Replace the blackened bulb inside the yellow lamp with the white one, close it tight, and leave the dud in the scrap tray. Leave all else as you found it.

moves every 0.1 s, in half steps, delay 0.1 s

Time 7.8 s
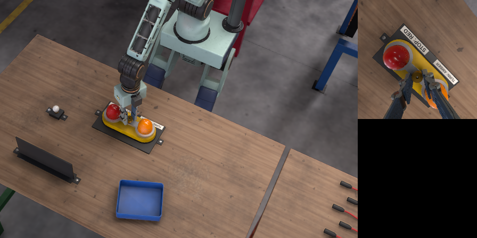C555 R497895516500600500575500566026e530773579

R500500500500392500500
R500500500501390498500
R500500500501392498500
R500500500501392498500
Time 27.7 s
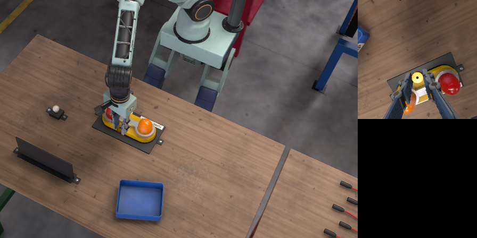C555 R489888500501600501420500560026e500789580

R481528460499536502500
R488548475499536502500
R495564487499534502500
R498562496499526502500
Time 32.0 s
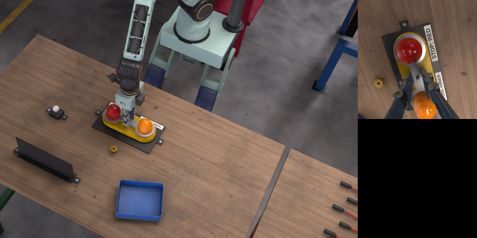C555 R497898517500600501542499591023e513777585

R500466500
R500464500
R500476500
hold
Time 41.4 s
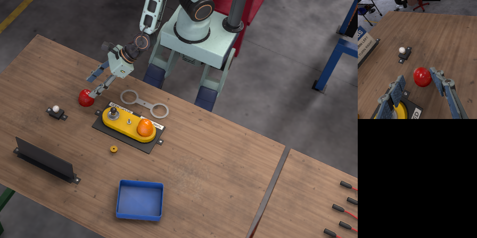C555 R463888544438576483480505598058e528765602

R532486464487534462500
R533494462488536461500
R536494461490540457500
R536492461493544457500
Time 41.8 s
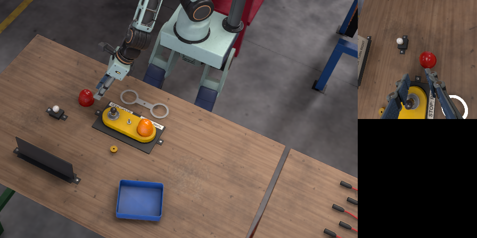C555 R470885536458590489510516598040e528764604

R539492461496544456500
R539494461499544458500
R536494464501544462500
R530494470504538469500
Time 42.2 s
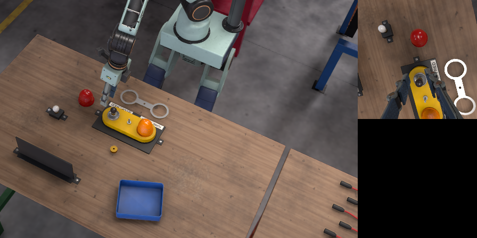C555 R478883528486599497546510588040e517769601

R520496477503528478500
R511498488502516487500
hold
hold
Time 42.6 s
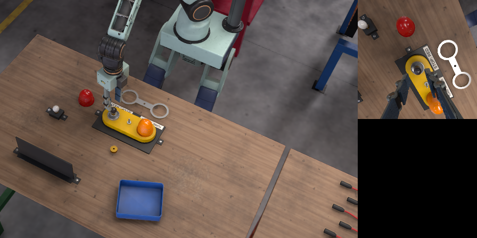C555 R482882524500600500562500579040e511774597

R500500500
hold
R500508500
R500524500
R500536500
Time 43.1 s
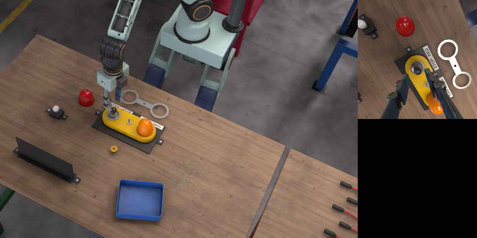C555 R482884524500600500562500579040e510774596

R500540500
R500538500
R499530502
R502518501
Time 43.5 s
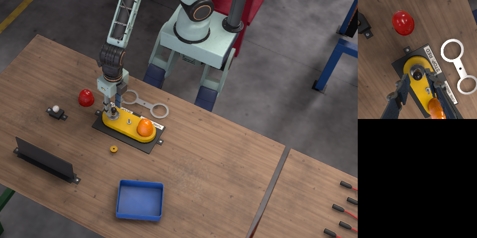C555 R482892524500600500562500579040e508776594

R502508501
hold
hold
R498500499500500500480
hold
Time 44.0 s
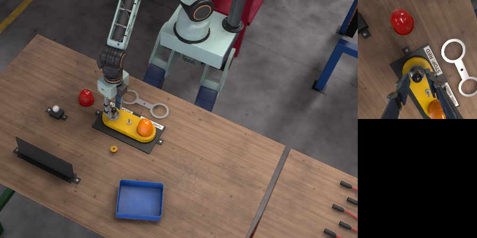C555 R482894524500600500562500579040e507777593

hold
hold
hold
hold
R500498500500500500497
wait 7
R500496500
hold
hold
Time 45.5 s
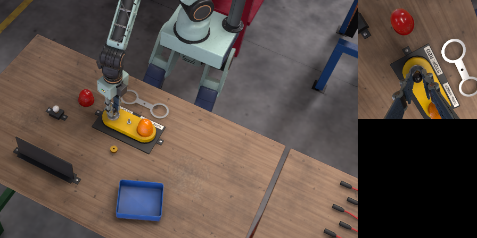C555 R482894524500600500562500579022e507777593

R500496500500484500500
R500496500500462500500e484506509
R500496500500434500500
R500496500500412500500
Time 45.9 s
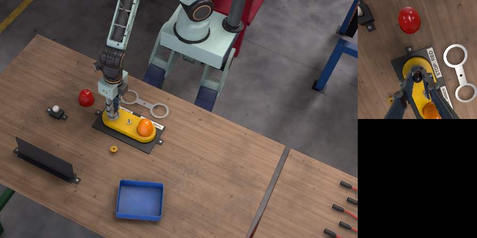C555 R482894524500600500545500589022e505778594

R500496500500402500500
R500496500498400499500
R500496500498398499500
R500494500500400500500
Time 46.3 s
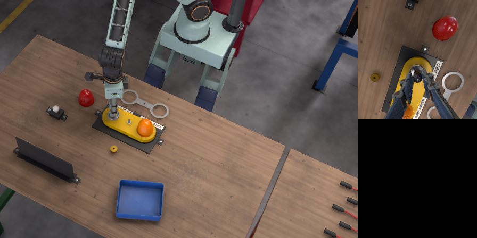C555 R482894524500600500473500596022e500780597

R500494500500404500500
R499494502498412499500e468522522
R499490502498440499500
R499488502500468500500
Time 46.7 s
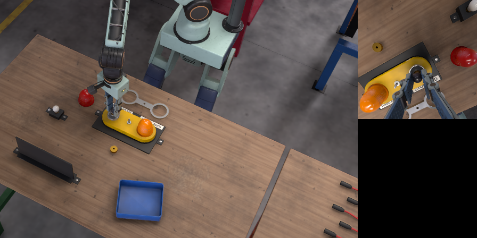C555 R482893524500600500418500558022e493785601

R502494501500488500500
hold
hold
R500502500
hold
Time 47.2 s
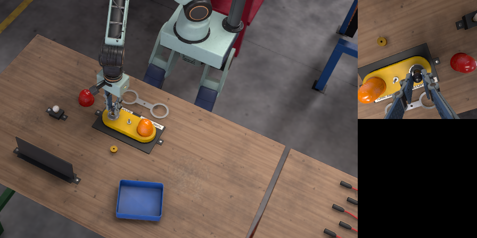C555 R482892524500600500413500550022e492785602

R500504500
hold
hold
hold
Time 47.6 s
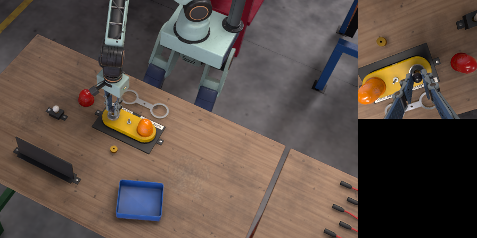C555 R482892524500600500414500550022e492786602

R500488500
R500474500
R500456500
R502442497
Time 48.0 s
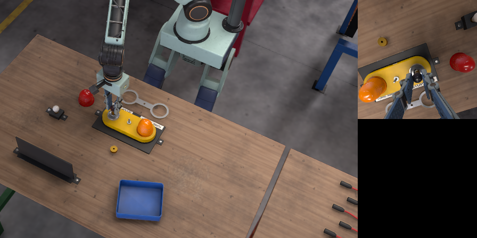C555 R482890524500600500414500550022e493785603

R506442485496500499500
R513450463489498502500
R524474436482498505500
R534494414477500506500
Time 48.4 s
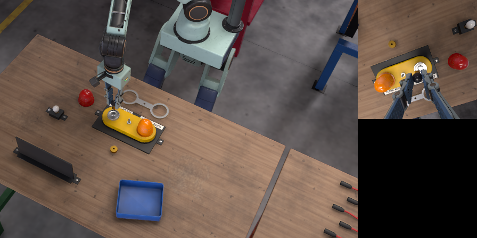C555 R484878520499600496413501550022e497781604

R536504404474500506500
R538504400471498507500
R538504400469498506500
R538506400469500506500
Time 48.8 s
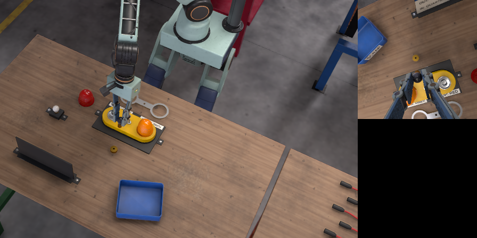C555 R491877500495597478413506548022e499781598

R537506402471500507500
R539508403471498507500
R537514402471498507500
R536520404471500507500e526510443
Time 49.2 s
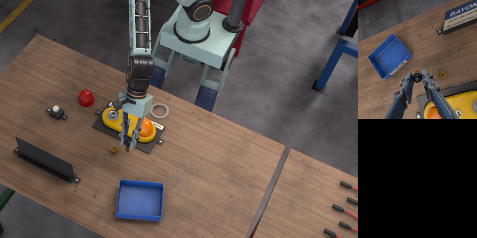C555 R500879478490590458412512546022e502782588

R536528404471500507500
R536534408471498507500
R532536420474498506500
R529536428477500506500e568512432
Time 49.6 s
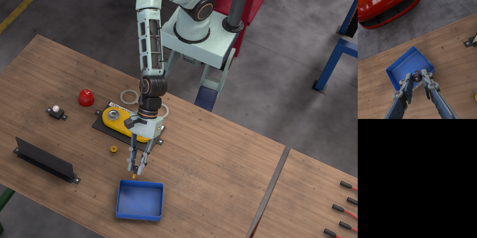C555 R507884457486579440411516542022e510785574

R524530444482500505500e549518446
R517524461488500504500e522522464
R508514477493500503500
hold
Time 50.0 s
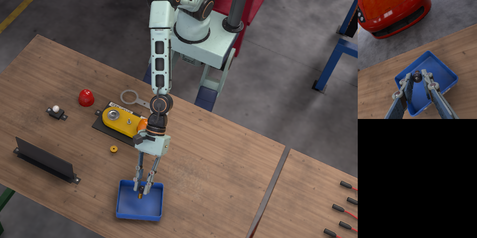C555 R513891445484570430410519539022e520789563

hold
hold
R498500499
hold
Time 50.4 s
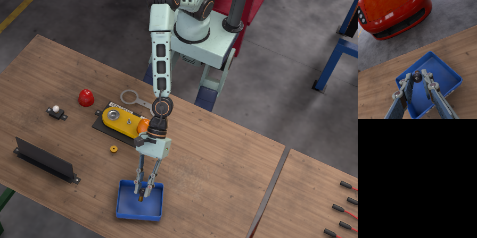C555 R513891444484569430410519539022e520790562

R500504500
R502518501
R500532500
R500544500
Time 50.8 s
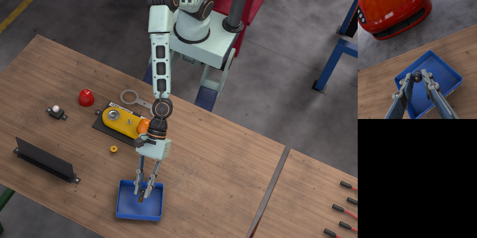C555 R513894444484569430410519539022e519791561

R499544502
R501538503
R499528504
R502520508
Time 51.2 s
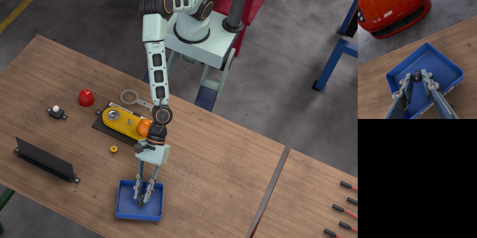C555 R513903444484569430410519539022e514797559

R502518511500500500515
R502516508
hold
hold
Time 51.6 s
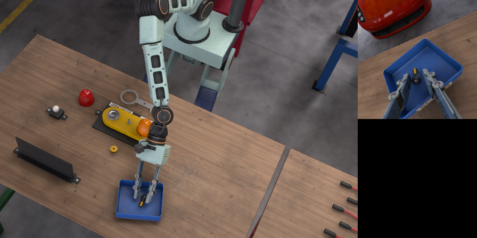C555 R513905445484569429410519539037e511799559

hold
hold
R499486504
R502462508
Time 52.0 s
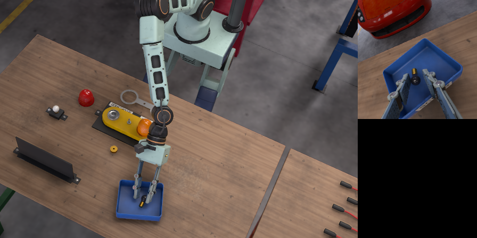C555 R513905445484569429410519539037e511799559

R501428513
R499412519
R487424527504502498500
R475444529508504496500e541448535
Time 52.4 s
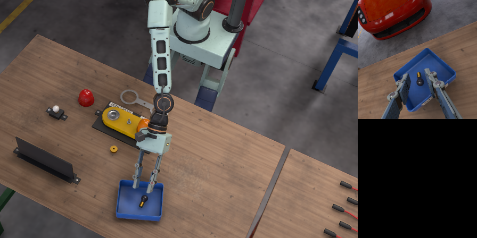C555 R513890449484569430410519539038e518788565

R468454529509504494500e495470540
R453458541510506492500e445488557
R439462555515508488503e418500568
R430468564516508487500e419506571
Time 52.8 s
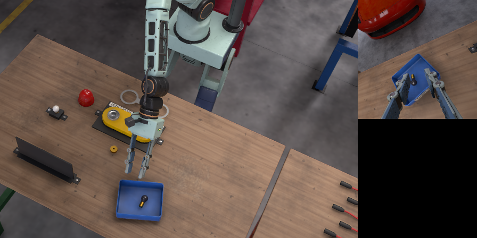C555 R504880457484575435413520545038e517781574

R427474569517510485500
R420484572519510486500
R419494573518510488500
R417500572518512488500
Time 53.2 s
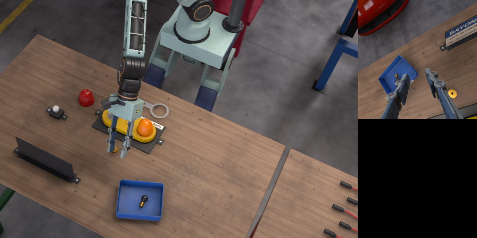C555 R488875472488584447418522553041e502782589

R417502572518514488500
R419502571517512490500
R419502573517512490500
R419502573518514491500
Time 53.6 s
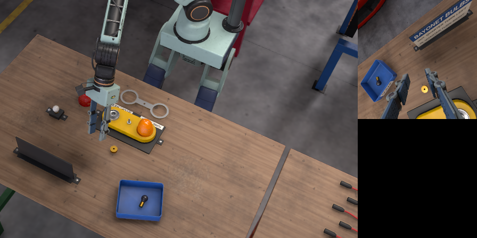C555 R470875488491591459426522563041e494785598

R420504572517514492500
R421508570517514492500
R420512572520514492500
R421524570524512492500
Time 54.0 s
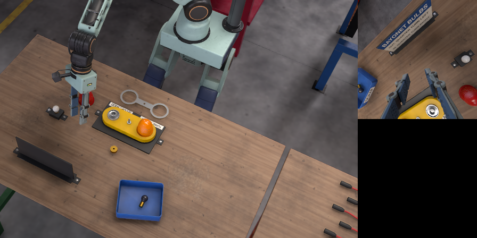C555 R453876504494596472435518574041e489788603

R422534568524512492500
R426542566526514494500
R433546561526512494500
R447542546522508496500
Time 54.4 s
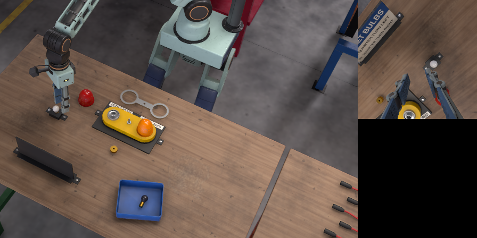C555 R436883519498600490443507582041e483796600

R463532533516506498500
R482516519509504501500
hold
hold
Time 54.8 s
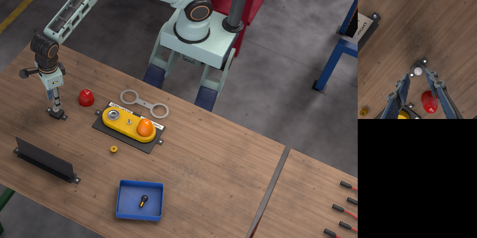C555 R429889526500600500446500584041e480804595

hold
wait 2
R500498500
hold
hold
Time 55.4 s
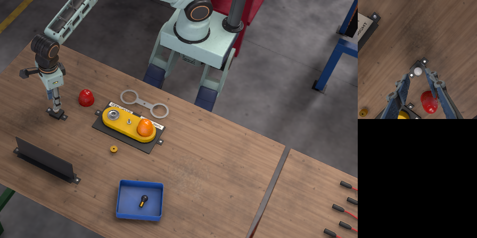C555 R429889526500600500446500584041e480803595

R500502500e493508503
R501518503
R501534503
R503542502
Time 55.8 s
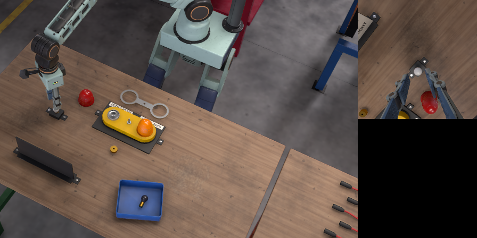C555 R429890526500600500446500584041e479804596

R503544502
R502538504
R500528500
R500514500
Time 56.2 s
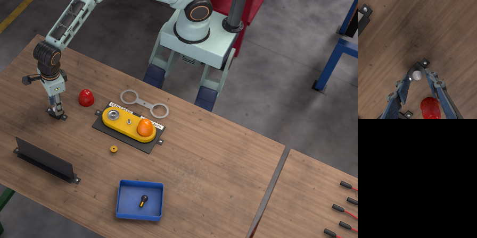C555 R430899526500600500446500584041e477807596

hold
hold
R500500500500500500479
hold
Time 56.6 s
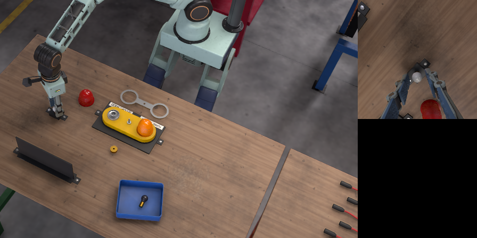C555 R430901526500600500446500584041e477808596

hold
hold
hold
hold
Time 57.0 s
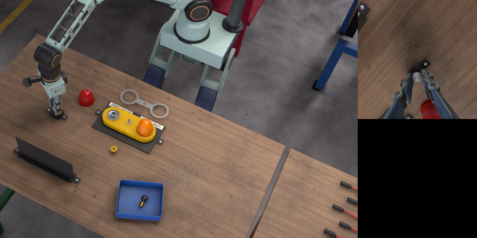C555 R430901526500600500446500584022e477808596

R500500500500500500497
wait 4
R500486500
R500472500
R500460500500498500500
R500452500500496500500
